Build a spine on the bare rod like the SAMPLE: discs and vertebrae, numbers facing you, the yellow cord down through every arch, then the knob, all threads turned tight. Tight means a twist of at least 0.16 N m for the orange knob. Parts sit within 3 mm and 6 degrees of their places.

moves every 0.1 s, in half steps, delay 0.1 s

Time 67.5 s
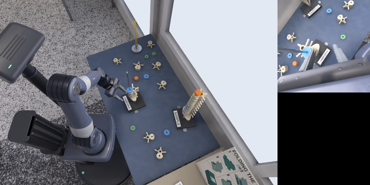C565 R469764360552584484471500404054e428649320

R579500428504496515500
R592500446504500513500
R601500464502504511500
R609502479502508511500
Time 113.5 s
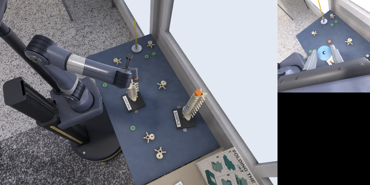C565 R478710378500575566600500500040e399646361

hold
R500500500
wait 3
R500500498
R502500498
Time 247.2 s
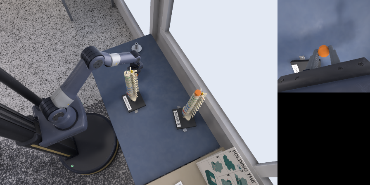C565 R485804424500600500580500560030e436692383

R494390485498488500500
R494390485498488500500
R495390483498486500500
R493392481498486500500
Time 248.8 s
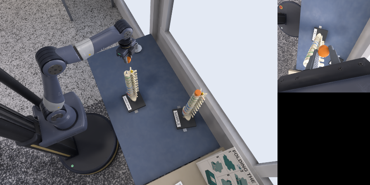C565 R478716396500600500556500583030e407654353

R492444424500494502500
R495460430500494502500
R498480447
R498496465500498500500
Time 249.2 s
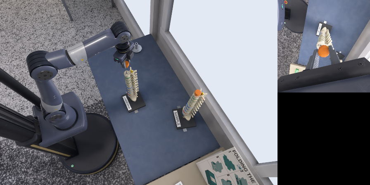C565 R477705380500600500551500586030e401650345

R499502484
hold
hold
hold
hold
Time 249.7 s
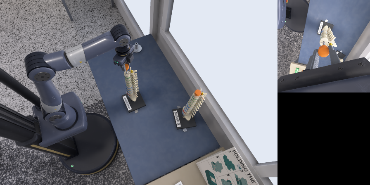C565 R477705378500600500551500586030e400650344

hold
R498502498
R498506500
R498508500
R498508500
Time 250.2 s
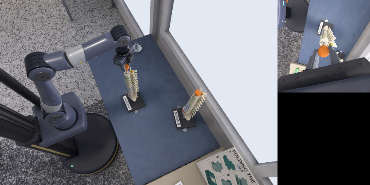C565 R477706378500600500551500586030e399650344

R498508498
R498510498
R500510498
R500510498
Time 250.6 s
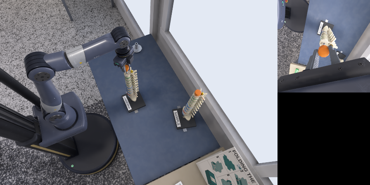C565 R477709378500600500551500586030e399650344

R498510498
R498510498
R498508500
R500508500
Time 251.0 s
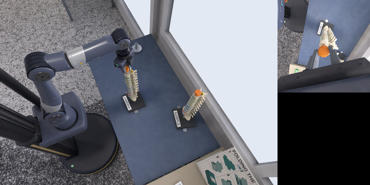C565 R477711378500600500551500586030e399650343

R500510498
R498510498
R498510498
R498508500
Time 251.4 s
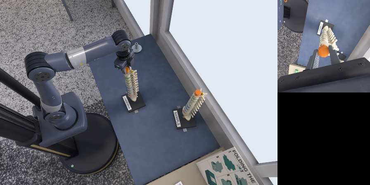C565 R477713378500600500551500586030e400650344

R500510498
R500510498
R498508500
R500500498
hold
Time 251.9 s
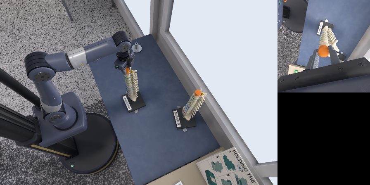C565 R477715378500600500551500586030e400650344

hold
R498500500
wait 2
R498500500500506500500
R498500500500542500500
R498500500500582500500
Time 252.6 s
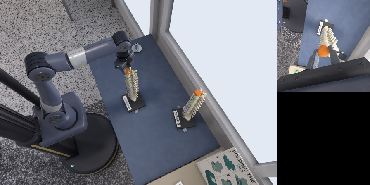C565 R477715378500600500555500583030e400650344

R498500500500600500500
R498500500500602500500
R498500500500606500500
R498500500500604500500
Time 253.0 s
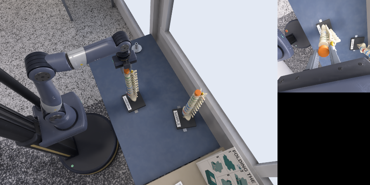C565 R477715378500600500597500524030e400650344

R500500500500602500500
R500500500500604498500
R500500500500604498500
R500500500500602498500
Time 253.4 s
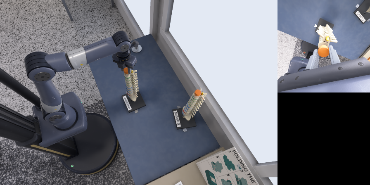C565 R477715378500600500586500450030e400650344

R500500500500604498500
R500500500500606498500
R500500500500606498500
R500500498500604498500
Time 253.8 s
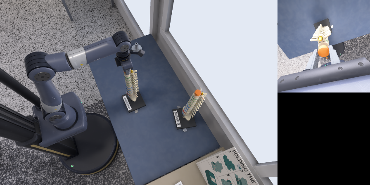C565 R477715378500600500526500403030e400650344

R500500498500602498500
R500500498500604500500
R500500498500606500500
R500500498500604500500
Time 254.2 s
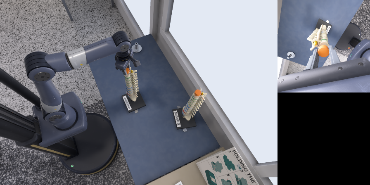C565 R477715378500600500451500413030e400650344

R500500498500602500500
R500500498500602500500
R500500498500602500500
R498500498500604500500
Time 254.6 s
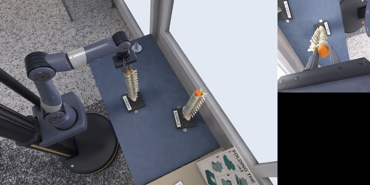C565 R477715378500600500404500472030e400650344

R498500498500604500500
R498500498500604500500
R498500498500604500500
R498500498500596500500
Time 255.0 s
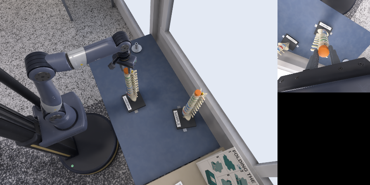C565 R477715378500600500412500547030e400650344

R498500498500560500500
hold
R498500498500504500500
hold
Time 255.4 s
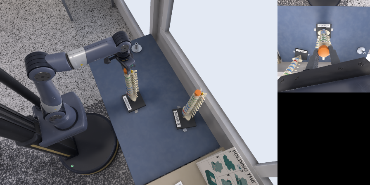C565 R477715378500600500435500576030e400650344

hold
R498500498500500500510
R498500498500500500509
hold
hold
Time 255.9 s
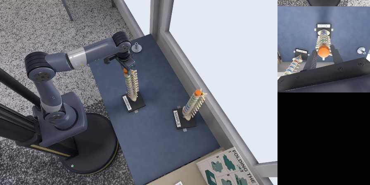C565 R477715377500600500435500576039e400650344

R500498500500492500500
R500498500500456500500
R498498498500416500500
R498498498500394500500
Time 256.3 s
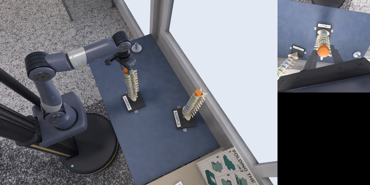C565 R477715378500600500419500559039e400650344

R500500498500392500500
R500500500500392500500
R498500498500392500500
R498498498500392500500
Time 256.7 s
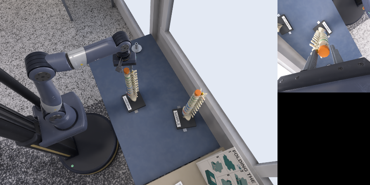C565 R477715378500600500401500483039e400650344

R500498498500392500500
R500500500500392500500
R498500500500390500500
R498498498500392500500
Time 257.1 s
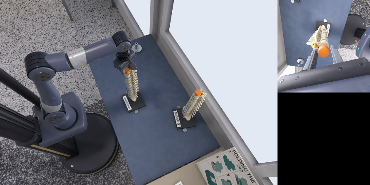C565 R477715378500600500444500417039e400650344

R498498498500392500500
R500500498500392500500
R500500500500392500500
R498500498500392500500
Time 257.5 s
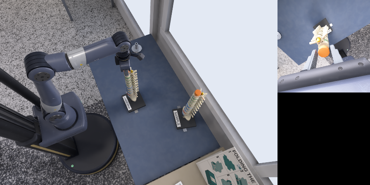C565 R477715378500600500522500402039e399650343

R498498498500392500500
R498498498500392500500
R500500500498392500500
R498500500498392500500
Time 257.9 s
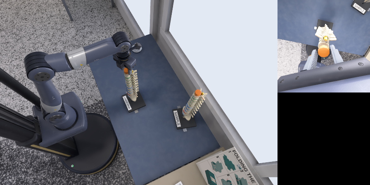C565 R477715378500600500585500448039e399650343

R498498500500392500500
R498498498500392500500
R500500498500392500500
R500500498500394500500
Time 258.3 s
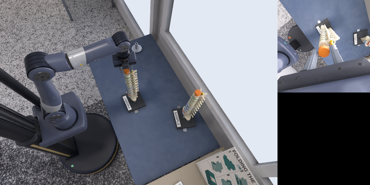C565 R477715378500600500596500526039e399650344

R498498498500394500500
R498498498500392500500
R498500498500392500500
R500500498500392500500
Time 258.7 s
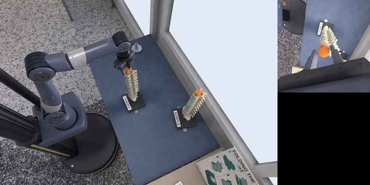C565 R477715378500600500548500588039e400650344

R500498500500400500500
R498498500500436500500
hold
hold
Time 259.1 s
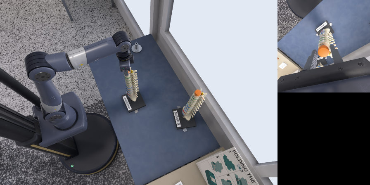C565 R477715378500600500492500600039e400650344

R500500498500500500461
hold
hold
hold
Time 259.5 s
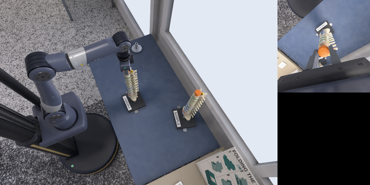C565 R477715378500600500491500600030e400650344

R498498498500508500500
R498498498500546500500
R498498498500586500500
R498498500500604500500
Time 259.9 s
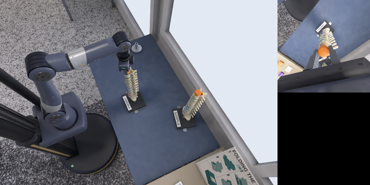C565 R477715378500600500515500599030e400650344

R498498500500606500500
R498498500500608500500
R498498500500608500500
R498498500500608500500
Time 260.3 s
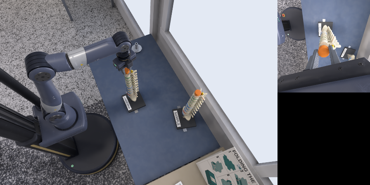C565 R477715378500600500581500559030e400650344

R498498500500610500500
R498498500500608500500
R500498500500608500500
R500498500500606500500
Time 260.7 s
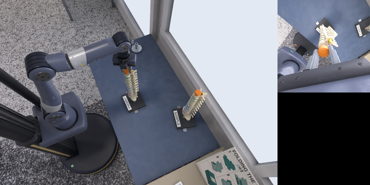C565 R477715378500600500598500481030e400650344

R500498500500608498500
R500498500500608498500
R500498498500606500500
R500498498500608500500
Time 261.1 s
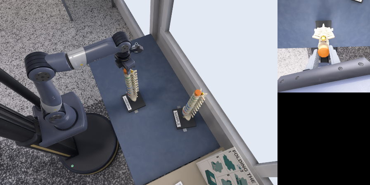C565 R477715378500600500555500416030e400650344

R500498498500608498500
R500498498500608498500
R500498498500610500500
R500498498500610500500
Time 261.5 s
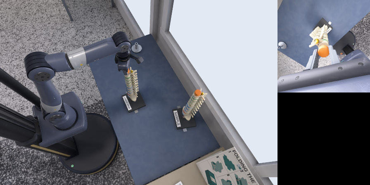C565 R477715378500600500477500403030e399650344

R500498498500608500500
R500498498500608500500
R498498498498608500500
R498498498498610500500
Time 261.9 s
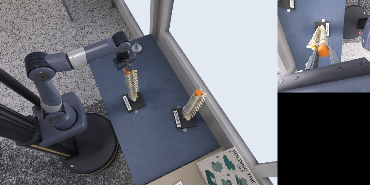C565 R477715378500600500414500449030e400650344

R498498498500608500500
R498498498500608500500
R498498498500608500500
R498498498500608500500
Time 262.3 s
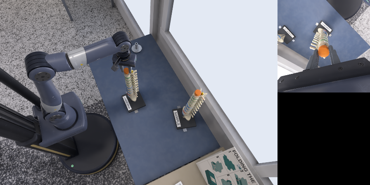C565 R477715378500600500404500527030e400650344

R498498498500602500500
R498498498500564500500
R498498498500524500500
hold
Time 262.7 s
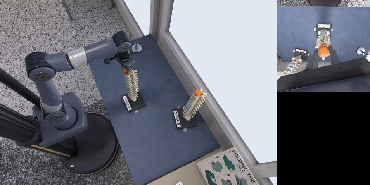C565 R477715378500600500435500576030e400650344

hold
R498498498500500500510
R498498498500500500509
hold
hold
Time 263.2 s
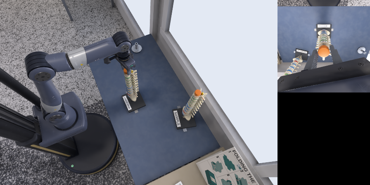C565 R477715377500600500435500576039e400650344

R500500500500492500500
R500500500500454500500
R498500498500414500500
R498498498500396500500
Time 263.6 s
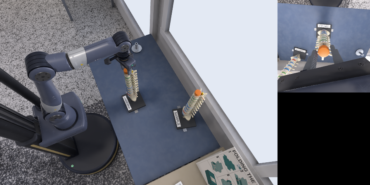C565 R477715378500600500425500566039e400650344

R498498498500394500500
R500500500500392500500
R500500498500392500500
R500500498500390500500
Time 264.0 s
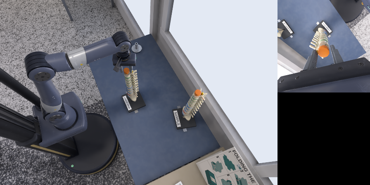C565 R477715378500600499400500494039e400650344

R498498498500392500500
R498498500500392500500
R498498500500392500500
R500500498500390500500
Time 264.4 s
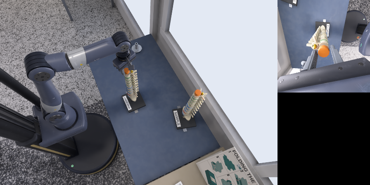C565 R477715378500600500435500424039e399650344

R500500498500392500500
R498500498500392502500
R498498500500394500500
R500498500500392500500
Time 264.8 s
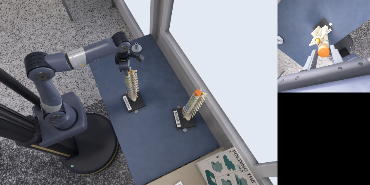C565 R477715378500600500511500401039e399650344

R498498498500392500500
R498500498500392500500
R498500498500394500500
R500500500500392500500
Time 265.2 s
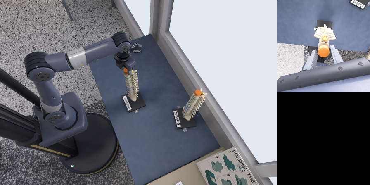C565 R477715378500600500580500439039e399650343

R500498498500392500500
R498498498500392500500
R498500498500394500500
R498500500500390500500
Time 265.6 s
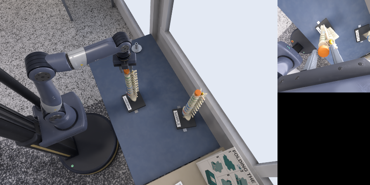C565 R477715378500600500599500515039e400650344

R498500500500390500500
R498498498500394500500
R500498498500392500500
R500498498500392498500
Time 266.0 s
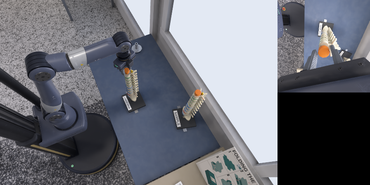C565 R477715378499600500557500582039e400650344

R498500498500400500500
R498500498500436500500
hold
hold
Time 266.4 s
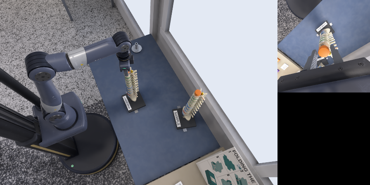C565 R477715378499600500493500600039e400650344

R498498500500500500461
hold
hold
hold
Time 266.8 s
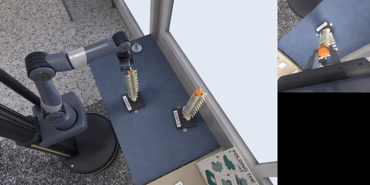C565 R477715378499600500492500600031e400650344

R500500498500508500500
R500500498500546500500
R500500498500586500500
R500500498500602498500
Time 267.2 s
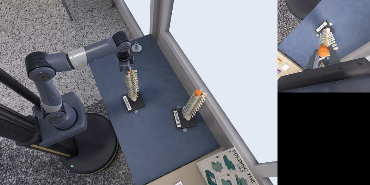C565 R477715378499600500506500600030e400650344

R500500498500606498500
R500500498500610500500
R500500498500608500500
R500500498500608498500
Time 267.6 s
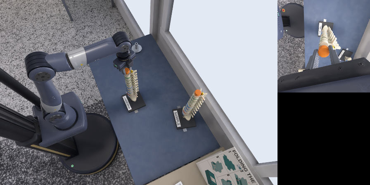C565 R477715378499600500575500566030e400650344

R498500498500608498500
R500500498500608500500
R500500498500608500500
R498500498500608498500
